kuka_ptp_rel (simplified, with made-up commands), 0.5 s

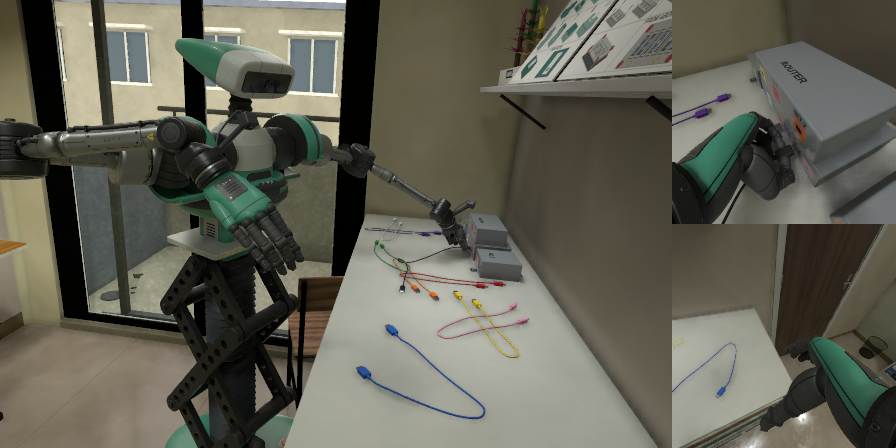R joints 68 106 -51 127 94 -54 57, 415 -336 321, 15 44 -88, 94 -34 0, 96, tips 15 -12 123, 21 106 124, 4 106 125, -13 107 122, -28 104 102. L joints 41 77 -65 65 40 -49 133, 441 732 21, 49 12 -86, 30 -95 4, 4, tips 17 -33 106, 18 -60 108, 7 -44 65, -10 -43 58, -22 -41 52. Torso joints 341. Base. Camera 851 -860 568, -50 81 -29, 84 54 5

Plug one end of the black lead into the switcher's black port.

R: PTP_REL {A1 -0.01, A2 0.05, A3 -0.03, A4 0.08, A5 -0.04, A6 0.06, A7 0.05}
L: PTP_REL {A1 3.54, A2 -0.35, A3 -4.68, A4 0.04, A5 -2.36, A6 -1.10, A7 1.35}
L: GRIP(0.1)
L: SET_thumb({thumb_x 0.4, thumb_y 0.9, thumb_z 1.0})
L: SET_middle({middle_x 0.0, middle_y 0.0, middle_z 1.1})
L: SET_ring({ring_x 0.2, ring_y 0.4, ring_z 1.2})
